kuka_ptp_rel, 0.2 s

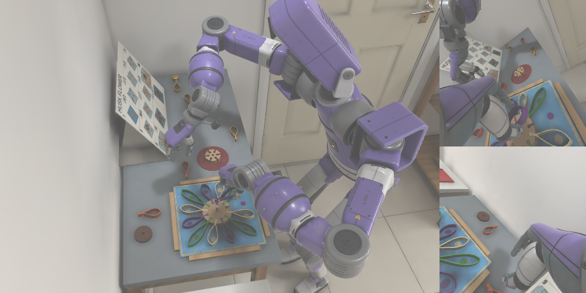R joints 130 62 -109 127 -128 66 -105, 499 -197 132, 0 0 -100, 100 0 0, 22, tips 15 21 124, 15 73 125, 6 43 74, -10 40 66. L joints 112 42 -90 123 82 -51 -9, 402 -5 115, 10 0 -100, -2 100 0, 15, tips 15 -26 124, 15 -67 125, 7 -45 63, -10 -43 56. Torso joints 393. Base. Camera 742 635 1106, -29 -61 -74, -90 43 -1

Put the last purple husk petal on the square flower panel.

L: PTP_REL {A1 -3.95, A2 -0.48, A3 -2.10, A4 2.11, A5 -4.36, A6 1.64, A7 1.77}
L: GRIP(0.4)
